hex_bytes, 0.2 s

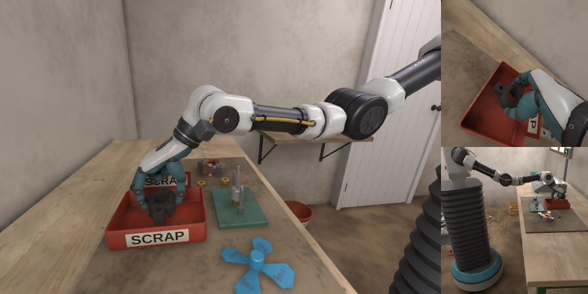R -119 240 362, 1 100 0, -99 1 -16, 50, tips 15 15 124, 24 80 126, 6 79 125, -10 43 56, -22 42 51. Base. Camera 307, 1 31 95, 100 -2 0

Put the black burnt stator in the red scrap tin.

8018058CD800800800A2F800800800800800800800800800800800800800800800800800800
